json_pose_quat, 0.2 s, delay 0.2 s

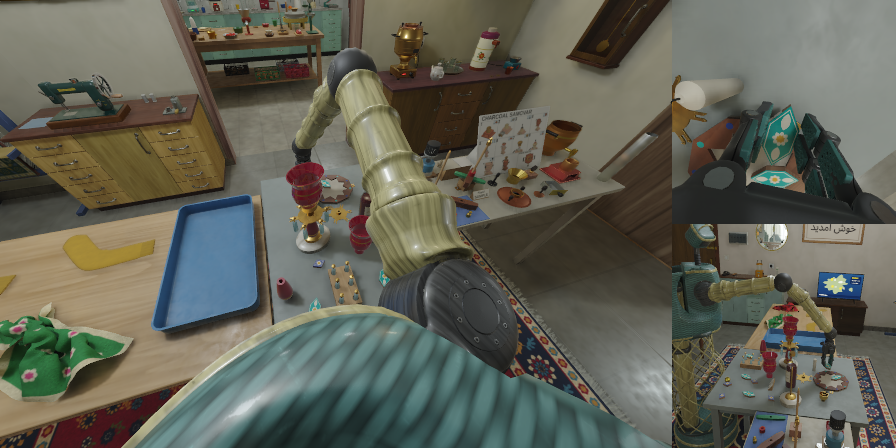R 807 -611 68, 0 1 -100, 99 -15 0, 40. Base. Head -48 49. Camera 103 -58 817, 44 -48 -76, -74 -67 0
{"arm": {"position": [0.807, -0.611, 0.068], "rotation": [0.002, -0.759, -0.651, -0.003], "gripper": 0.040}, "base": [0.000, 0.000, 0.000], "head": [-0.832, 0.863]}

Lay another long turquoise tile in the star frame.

{"arm": {"position": [0.781, -0.673, 0.062], "rotation": [-0.002, -0.784, -0.620, 0.000], "gripper": 0.030}}
